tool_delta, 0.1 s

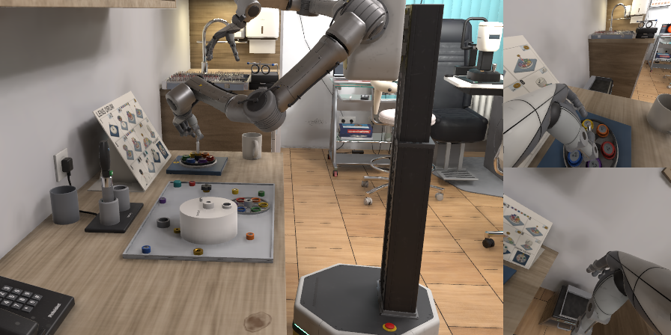R -118 195 2150, 0 100 0, -96 0 27, 104, tips 9 -10 133, 25 112 135, 7 113 135, -11 113 131. L -199 456 1830, 43 86 27, 57 -3 -82, 19, tips 16 -26 122, 17 -75 124, 7 -47 80, -11 -43 71. Base. Camera 574, 0 30 95, 100 -1 0

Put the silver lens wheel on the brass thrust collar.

R500500500500500500500 L512501479500500500499t500500500i500500500m500500500r500500500
